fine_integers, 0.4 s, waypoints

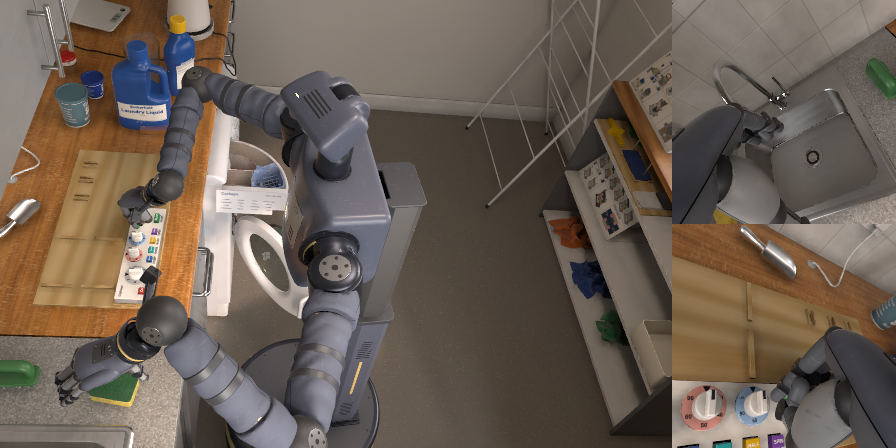R 486 -209 91, 0 0 -100, 81 -59 0, 0, tips 21 44 80, 17 49 125, 6 44 74, -10 40 66, -23 39 60. L 488 388 403, 0 0 -100, -100 0 0, 96, tips 15 12 123, 21 -106 124, 4 -106 125, -13 -107 122, -28 -104 102. Base. Camera 324 919 1431, -21 -62 -76, -98 17 13
48607,-20907,9132,28022,14195,74,0,2079,4422,8040,1701,4901,12470,577,4354,7395,-1016,4027,6608,-2261,3873,5995,48825,38776,40294,22221,-22201,11,9600,1508,1203,12307,2108,-10567,12423,401,-10621,12530,-1251,-10690,12154,-2811,-10437,10222,0,0,0

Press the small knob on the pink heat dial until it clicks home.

48923,-19159,9082,28025,14208,54,0,2079,4373,8001,1681,4782,12443,576,4353,7386,-1018,4027,6597,-2192,3876,6025,48881,38752,40179,22219,-22197,-3,9600,1508,1203,12307,2108,-10567,12423,401,-10621,12530,-1251,-10690,12154,-2811,-10437,10222,-1,-1,-4
